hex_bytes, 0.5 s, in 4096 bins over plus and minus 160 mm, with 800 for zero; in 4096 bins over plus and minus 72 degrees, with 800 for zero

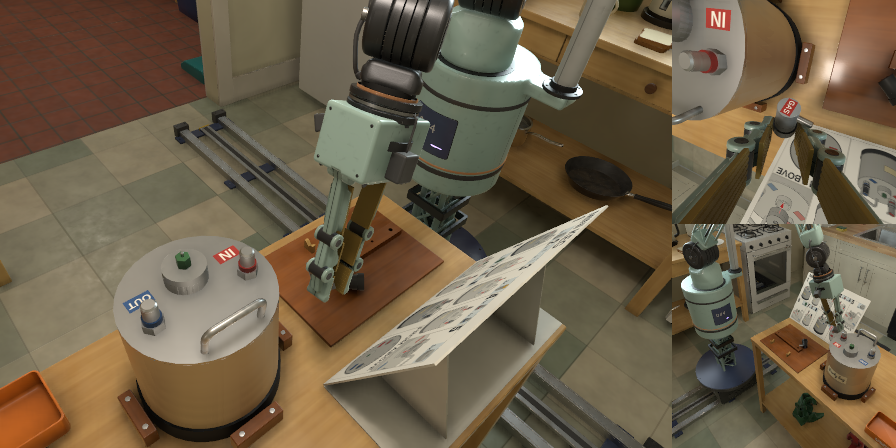R 41 528 445, -18 93 -34, 66 36 66, 30. Camera 720, 6 69 72, 100 -9 0

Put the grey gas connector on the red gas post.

85865F50A71D9DB5ABFF4
